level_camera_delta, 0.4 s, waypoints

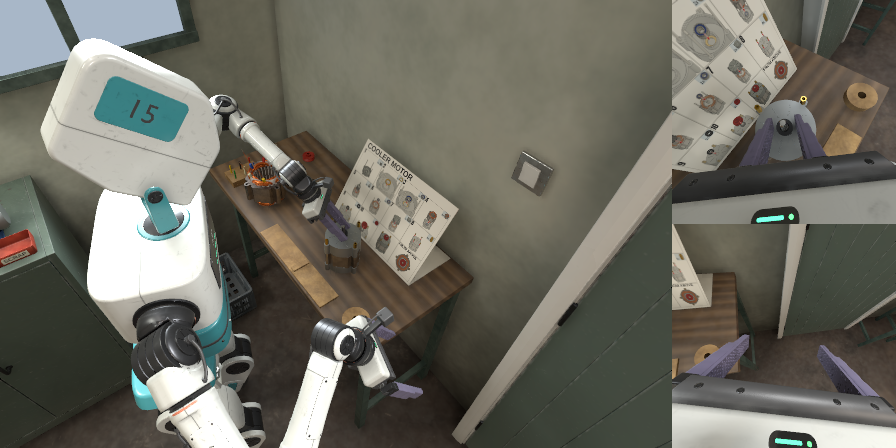R 144 870 390, 58 79 19, 32 0 -95, 128. L 26 966 860, 57 82 -12, -20 0 -98, 40. Camera 1891, 0 73 68, 100 0 0

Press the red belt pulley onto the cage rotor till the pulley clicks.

R500500500 L498480503500497499500
